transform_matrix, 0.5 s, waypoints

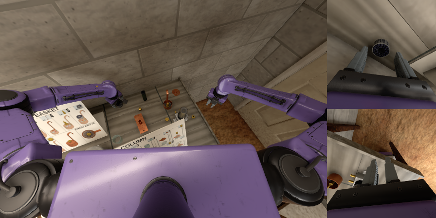R 421 -320 123, 0 0 -100, -56 -83 0, 21. L 495 314 53, 13 15 -98, -77 64 0, 66. Base. Head -2 66. Camera 110 -3 756, 41 -2 -91, -4 -100 0
right matrix: 0.828 -0.561 -0.001 0.421 -0.561 -0.828 -0.003 -0.320 0.001 0.003 -1.000 0.123; gripper: 0.021
left matrix: -0.623 -0.772 0.126 0.495 -0.758 0.636 0.147 0.314 -0.193 -0.004 -0.981 0.053; gripper: 0.066
base: 0.000 0.000 0.000
head: -0.041 1.144

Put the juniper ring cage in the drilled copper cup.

left matrix: -0.624 -0.772 0.126 0.499 -0.758 0.636 0.146 0.317 -0.192 -0.005 -0.981 0.029
